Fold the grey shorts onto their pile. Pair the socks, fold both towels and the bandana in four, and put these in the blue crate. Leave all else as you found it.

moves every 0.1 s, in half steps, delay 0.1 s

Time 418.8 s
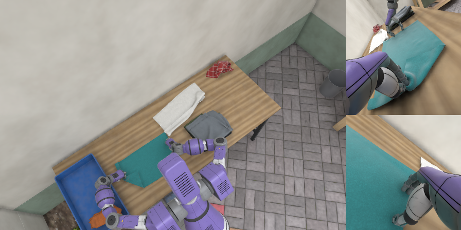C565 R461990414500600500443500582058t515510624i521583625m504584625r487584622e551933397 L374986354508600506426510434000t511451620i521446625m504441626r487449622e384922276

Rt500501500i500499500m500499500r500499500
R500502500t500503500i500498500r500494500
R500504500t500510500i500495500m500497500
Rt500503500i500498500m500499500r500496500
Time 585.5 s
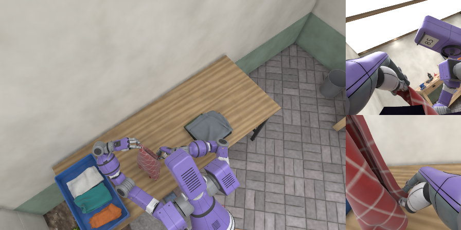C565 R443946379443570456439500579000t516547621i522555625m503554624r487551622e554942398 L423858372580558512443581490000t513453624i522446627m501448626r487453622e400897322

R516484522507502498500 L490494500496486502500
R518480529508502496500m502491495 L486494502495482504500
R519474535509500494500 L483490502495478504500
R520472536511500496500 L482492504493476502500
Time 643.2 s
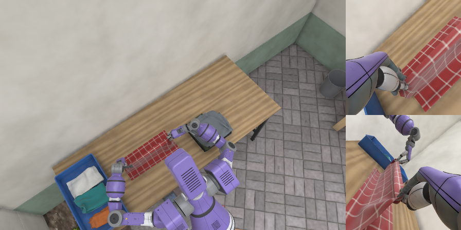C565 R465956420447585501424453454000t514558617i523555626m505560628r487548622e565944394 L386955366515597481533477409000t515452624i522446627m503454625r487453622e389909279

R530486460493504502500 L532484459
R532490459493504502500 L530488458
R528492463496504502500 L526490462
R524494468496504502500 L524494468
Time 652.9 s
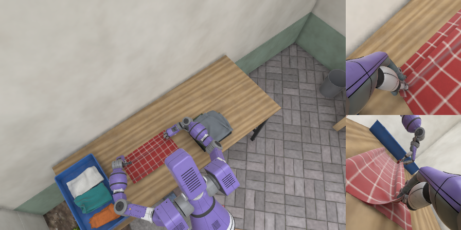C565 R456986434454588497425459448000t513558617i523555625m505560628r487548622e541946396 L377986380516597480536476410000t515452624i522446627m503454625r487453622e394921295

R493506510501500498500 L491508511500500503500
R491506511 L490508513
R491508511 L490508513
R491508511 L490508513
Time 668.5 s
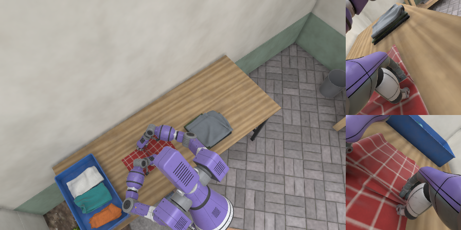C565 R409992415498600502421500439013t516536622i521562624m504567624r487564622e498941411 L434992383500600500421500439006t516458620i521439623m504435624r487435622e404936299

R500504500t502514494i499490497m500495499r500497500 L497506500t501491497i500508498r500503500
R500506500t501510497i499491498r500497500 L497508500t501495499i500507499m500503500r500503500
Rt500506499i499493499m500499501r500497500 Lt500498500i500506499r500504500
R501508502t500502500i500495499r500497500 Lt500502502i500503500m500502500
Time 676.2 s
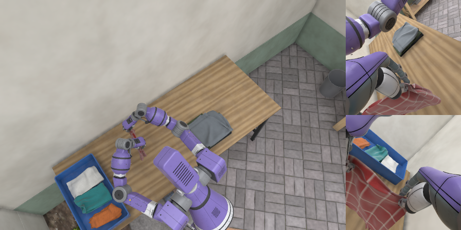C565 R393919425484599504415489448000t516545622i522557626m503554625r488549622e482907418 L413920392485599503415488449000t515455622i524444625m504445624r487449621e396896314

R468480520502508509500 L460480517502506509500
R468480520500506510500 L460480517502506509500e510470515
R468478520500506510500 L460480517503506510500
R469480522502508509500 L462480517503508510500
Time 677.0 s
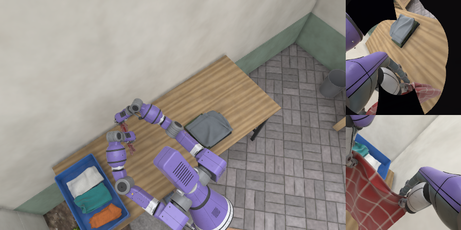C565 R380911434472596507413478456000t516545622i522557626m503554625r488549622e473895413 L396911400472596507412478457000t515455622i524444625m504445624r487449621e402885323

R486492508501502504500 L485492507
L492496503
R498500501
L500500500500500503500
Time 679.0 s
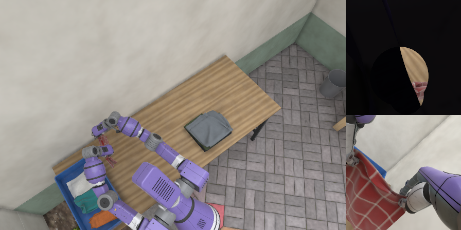C565 R343909408469595506416476452000t516545622i522557626m503554625r488549622e439892389 L361909374469595506416476452000t515455622i524444625m504445624r487449621e378882300

B509529510
B507524508
B506520507
B505515505
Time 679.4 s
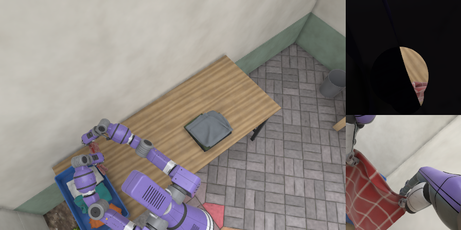C565 R329909396469595505417476449000t516545622i522557626m503554625r488549622e426891380 L348909362469595506417476450000t515455622i524444625m504445624r487449621e368882288

B503509503
hold
B502504502
B504508503
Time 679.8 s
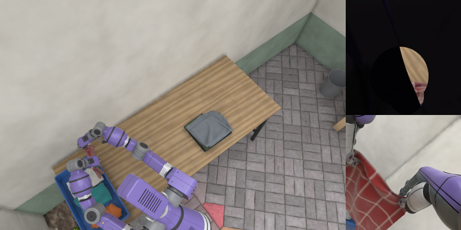C565 R324909391469595505418476449000t516545622i522557626m503554625r488549622e421891376 L344909358469595505418476449000t515455622i524444625m504445624r487449621e364882284

B508515506
B511521508
B513526510
B515530511
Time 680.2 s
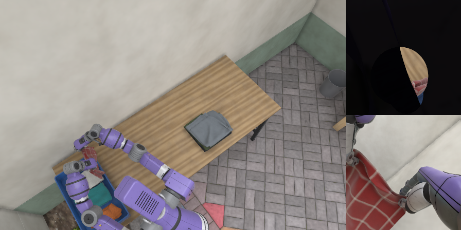C565 R317909386469595504419475447000t516545622i522557626m503554625r488549622e414892372 L337909353468595505418475448000t515455622i524444625m504445624r487449621e358882279

B517533512
B517535513
Lm501511495 B517535513
B518535513
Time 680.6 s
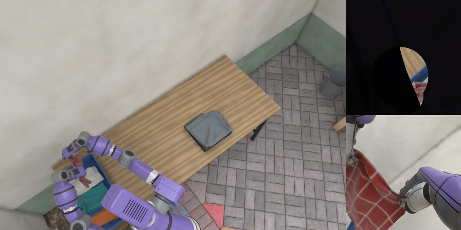C565 R300909372469595503421475444000t516545622i522557626m503554625r488549622e397892362 L321909340468595503420475445000t515455622i524444625m504445624r487449621e345882267

B517533513
B516531512
B514528511
B512525509
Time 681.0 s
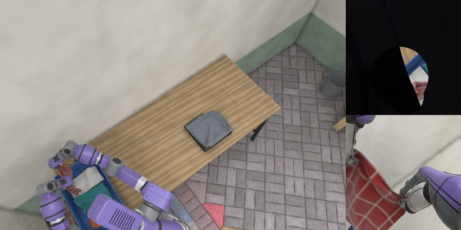C565 R282909356469595502423476441000t516545622i522557626m503554625r488549622e380892350 L305909325468595502423476442000t515455622i524444625m505445625r487449622e332882253

B510520507
B507514505
B504508503
hold
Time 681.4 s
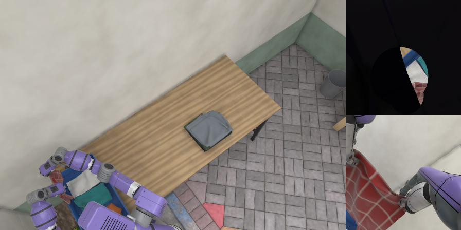C565 R272909346469595501424476440000t516545622i522557626m503554625r488549622e370891343 L295909316468595502424476440000t515455622i524444625m505445625r487449622e324882245

hold
hold
hold
hold
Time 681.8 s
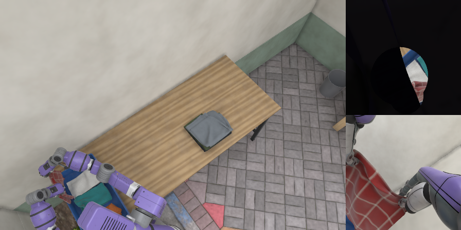C565 R272909346468595501424475440000t516545622i522557626m503554625r488549622e369891342 L295909315468595501424475440000t515455622i524444625m505445625r487449622e323882244

hold
hold
hold
hold
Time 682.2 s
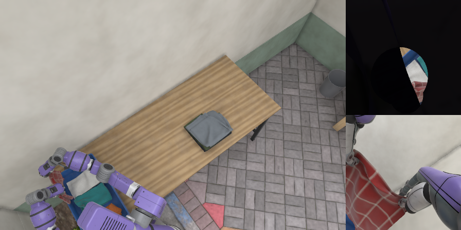C565 R271909346468595501424475439000t516545622i522557626m503554625r488549622e369892342 L295909315468595501424475440000t515455622i524444625m505445625r487449622e323882244

hold
hold
hold
hold
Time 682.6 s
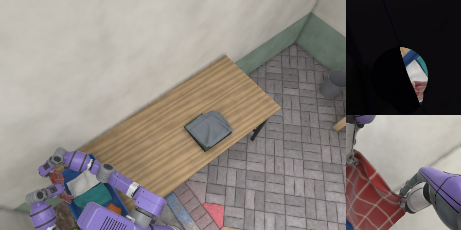C565 R271909346468595501424475439000t516545622i522557626m503554625r488549622e369892342 L295909315468595501424475440000t515455622i524444625m505445625r487449622e323882244

hold
hold
hold
hold
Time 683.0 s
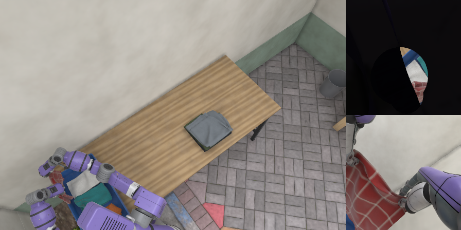C565 R271909346468595501424475439000t516545622i522557626m503554625r488549622e369892342 L295909315468595501424475440000t515455622i524444625m505445625r487449622e323882244

hold
hold
hold
R502504499 L502500499502500499500
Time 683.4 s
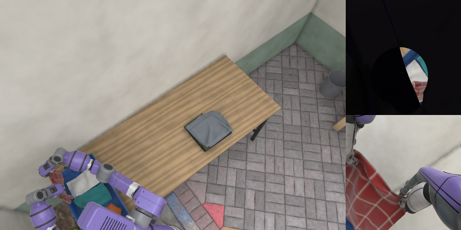C565 R271909346468595501424475439000t516545622i522557626m503554625r488549622e369892342 L295909315468595501424475440000t515455622i524444625m505445625r487449622e323882244

R503510496499500498500
R503516496496500497500 L501502497504500498500
R503518496496498497500 L502500495505500496500
R505522497496498497500 L504500494506500495500
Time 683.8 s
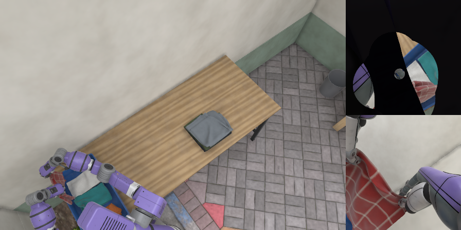C565 R272911345470595500424476440000t516545622i522557626m503554625r488549622e369893343 L295909315469595503424478439000t515455622i524444625m505445625r487449622e323883243

R506526495494500496500 L505500496506502495500
R507526497494500496500 L505502496506502495500
R505524497496498495500 L505502496506500495500
R505526496496498497500 L505502496507500497500
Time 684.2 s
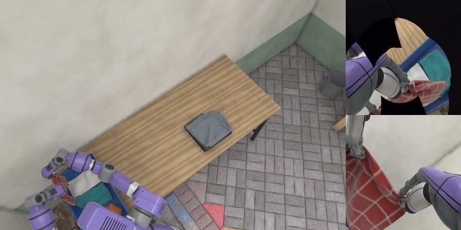C565 R273917344472596496424475440000t516545622i523557626m503554625r488549622e370897343 L296910314473596508422484439000t515455622i524444625m505445625r487448622e321885240

R505524496496500497500 L505500496505500497500
R505524497496500497500 L504500494505500496500
R504520500496500497500 L505498496505500496500
R503518501496500497500
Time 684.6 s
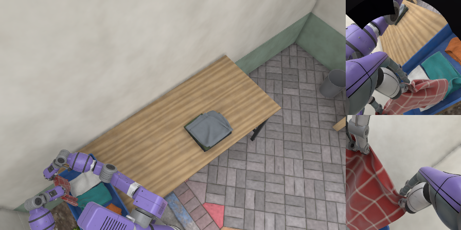C565 R274921343474596493424475440000t516545622i523557626m503554625r488549622e371901344 L297910313476596512422488438000t515455622i524444625m505445625r487446623e320888238

R503512501 L503498496504502498500
R501508502
R499506503
L502496499501500502500
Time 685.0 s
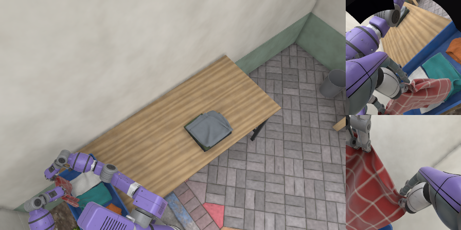C565 R275923342476597491424475441000t516545622i523557626m503554625r488549622e371902344 L297910313478597514421490439000t515455622i524444625m505445625r487446623e320889237

Lt506469482
hold
Lr501504499
Li496522490
R499502503
hold
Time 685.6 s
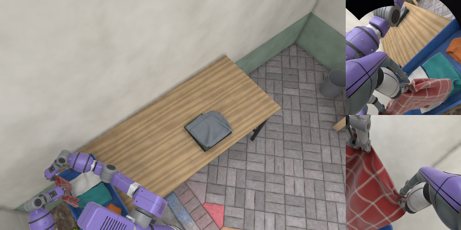C565 R275923342476597491424475441000t516545622i523557626m503554625r488549622e371902344 L297910313477596514422490439000t514455622i523444625m505445625r487446623e320889236

Lt507468481i499523489
hold
hold
hold
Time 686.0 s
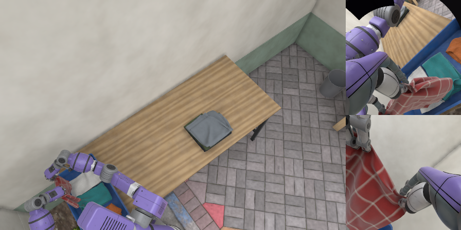C565 R275923342476597491424475441000t516545622i523557626m503554625r488549622e371902344 L297910313477596514422490439000t513455622i521444625m504444626r487446623e320889236

hold
hold
hold
R500502500 L498506501
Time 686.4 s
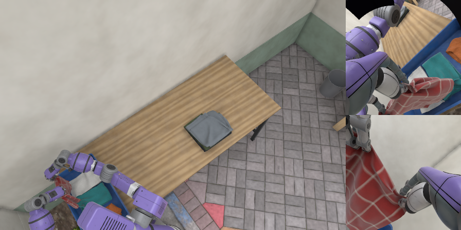C565 R275923342476597491424475441000t516545622i523557626m503554625r488549622e371902344 L297910313477596514422490439000t513455622i521444625m504444626r487446623e320889236

R499502498 L495514503500500500500
R497504499503500501500 L495520503499500498500
R496508500504500503500 L496524502
R494510501 L496528500497498499500
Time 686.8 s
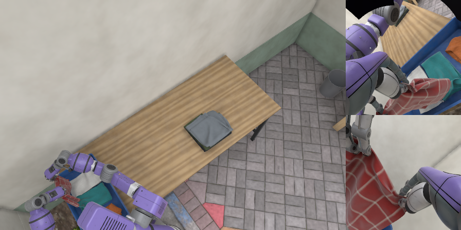C565 R275924342475597492424475440000t516545622i523557626m503554625r488549622e371903344 L296914314478597513421491439000t513455622i521444625m504444626r487449622e320890237

R495510503504500503500 L495530498
R494510501 L496532500497500499500
R495512503504500503500 L496532500
R494510501 L496532500497500499500
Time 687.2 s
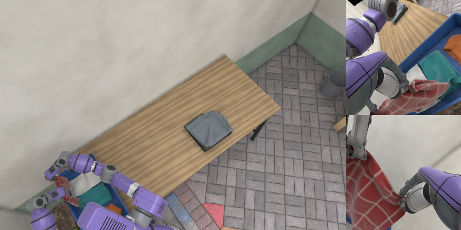C565 R273926343473596494424475440000t516545622i523557626m503554625r488549622e371904344 L295920314479597511422490439000t513455622i521444625m504444626r488449622e320893237

R495510503503500501500 L495530498
R494508501504500503500 L496526500499500498500
R495508503 L497524499
R496506502501502502500 L498518501
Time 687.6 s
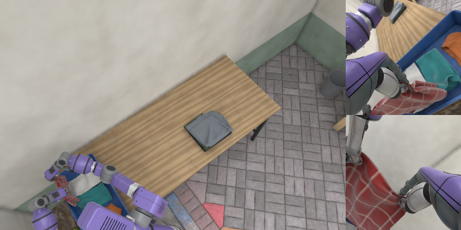C565 R272929343472596497424476439000t516545622i523557626m503554625r488549622e371904343 L295927313480597510422490439000t513455622i521444625m504444626r488449622e320897237

R498502501 L497512499498500501500
R500502500
hold
hold
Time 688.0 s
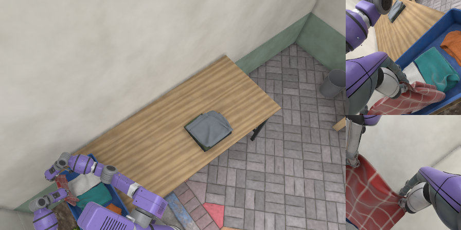C565 R272929343471596497424475440000t516545622i523557626m503554625r488549622e371905343 L294929313480597510422490439000t513455622i521444625m504444626r488450622e320898237

hold
hold
R499500498
hold
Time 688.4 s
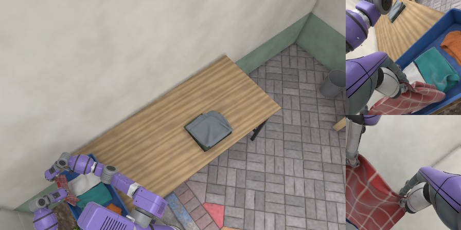C565 R272929343471596497424475440000t516545622i523557626m503554625r488549622e371905343 L294929313480597510422490439000t513455622i521444625m504444626r488450622e320898237

hold
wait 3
R497500499 L499500498
R490500493501500502500 L492502493
R481500489502500504500 L484502485
